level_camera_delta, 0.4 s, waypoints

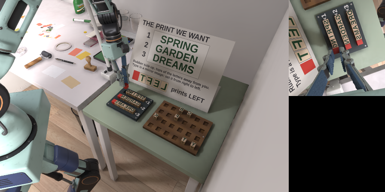R -93 593 683, 15 97 -21, -63 -7 -77, 17. Base. Camera 673, 0 71 70, 100 1 0

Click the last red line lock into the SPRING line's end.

R496505504500490500483 B500500500
